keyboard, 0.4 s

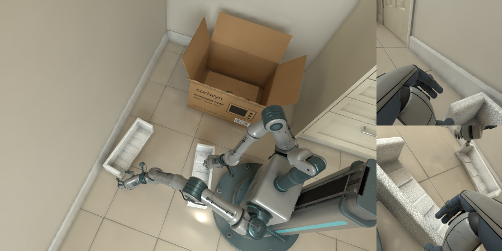R 248 1391 424, 17 98 9, -98 17 3, 48, tips 15 17 122, 21 79 123, 4 79 123, -12 79 119, -28 81 107. L -279 1410 367, -63 60 49, 64 5 77, 48, tips 15 -16 122, 21 -79 123, 4 -79 123, -12 -79 120, -27 -81 107. Camera 1519, 6 89 45, 100 -7 0

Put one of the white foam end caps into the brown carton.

R> a1 f8 s2 q1 j1 x9 thumb 0 5 0 index 0 -4 1 middle 0 -5 0 ring 0 -5 0 little 0 -4 1 L> a9 f8 w5 x10 thumb 0 -5 0 index 0 5 0 middle 0 5 0 ring 0 6 0 little 0 5 1
